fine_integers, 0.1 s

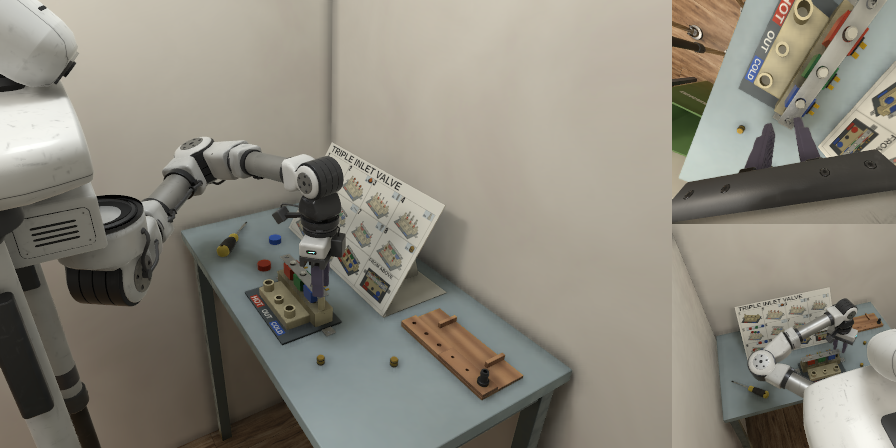R 588 -71 99, 0 0 -100, 71 70 0, 28. Base. Camera 208 -750 646, 46 75 -47, 86 -51 1
58770,-7146,9950,12068,28951,-43,2770,0,0,0

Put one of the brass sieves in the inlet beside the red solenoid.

57218,-9876,10450,11688,29106,-42,2787,-10,16,-1
